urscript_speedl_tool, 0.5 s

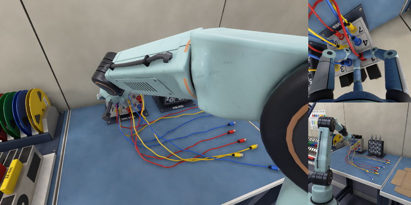R -147 342 480, -22 72 66, -69 -59 41, 8, tips 0 -12 129, 13 9 133, -8 -4 129. Base. Head -18 38. Camera 488, 0 61 79, 100 0 0

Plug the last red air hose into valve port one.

speedl(in_tool([0.007, -0.012, -0.014, 0.00, 0.00, 0.00]), a=5)
rq_move(255)
set_thumb([0.000, -0.038, 0.029])
set_index([0.055, 0.042, 0.065])
set_middle([-0.046, 0.014, 0.050])
set_base([0.001, 0.000, -0.001])
set_head([0.00, 0.00])
